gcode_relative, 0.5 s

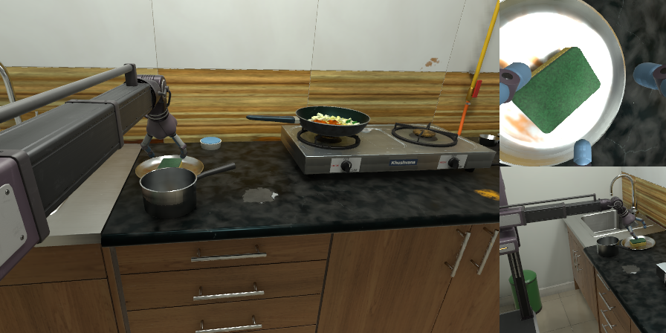R 180 971 93, 7 52 -85, 91 31 26, 95, tips 0 -56 147, 48 28 147, -48 27 147. Camera 298 -4 462, 14 90 -41, 99 -14 3

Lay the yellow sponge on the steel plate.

G91 G1 X0.0 Y-0.2 Z39.4 A-1.1 B0.1 C0.0 S94.1
